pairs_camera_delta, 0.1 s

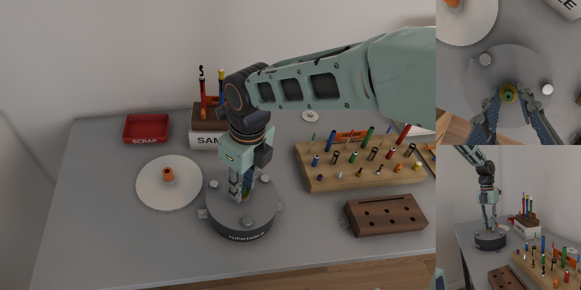R 55 95 702, 1 65 76, 67 -57 47, 31. Base. Camera 695, -2 -65 -76

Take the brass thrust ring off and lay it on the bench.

position x=+0 y=-4 z=-5 grip=-10
